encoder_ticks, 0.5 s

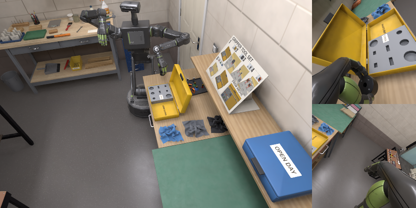R joints -17 134 60 103 -67 83 -131, 407 -214 505, 0 0 -100, 100 0 0, 96, tips 15 -12 123, 21 106 124, 4 106 125, -13 107 122, -28 104 102. L joints 92 59 -103 134 48 -94 110, 408 252 142, 0 0 -100, -84 -54 0, 43, tips 15 -16 124, 24 -73 125, 6 -75 125, -10 -43 56, -22 -42 51. Torso joints 423. Base. Camera 2005 266 1397, -68 -4 -73, 0 100 -6
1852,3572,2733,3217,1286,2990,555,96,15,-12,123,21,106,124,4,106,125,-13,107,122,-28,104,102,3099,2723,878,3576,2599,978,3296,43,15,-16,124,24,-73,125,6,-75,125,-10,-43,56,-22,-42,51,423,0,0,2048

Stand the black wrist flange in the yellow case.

1853,3571,2734,3218,1287,2991,555,96,15,-12,123,21,106,124,4,106,125,-13,107,122,-28,104,102,3092,2623,894,3354,2615,1054,3218,28,17,-31,122,23,-66,124,6,-68,124,-11,-42,56,-22,-42,50,422,0,0,2048
